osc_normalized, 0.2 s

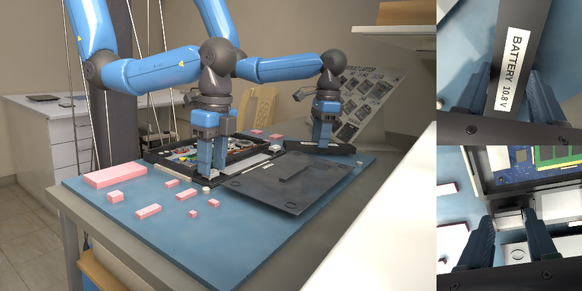R 492 -132 48, 0 0 -100, -3 100 0, 38. L 567 265 47, 0 0 -100, -65 76 0, 46. Base. Camera 879 -573 277, -62 73 -30, 75 66 5

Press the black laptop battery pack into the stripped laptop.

[0.012, -0.010, 0.047, -0.001, 0.001, 0.131, 0.32, -0.040, -0.141, 0.114, -0.001, 0.000, -0.313, 0.24, 0.000, 0.000, 0.000]
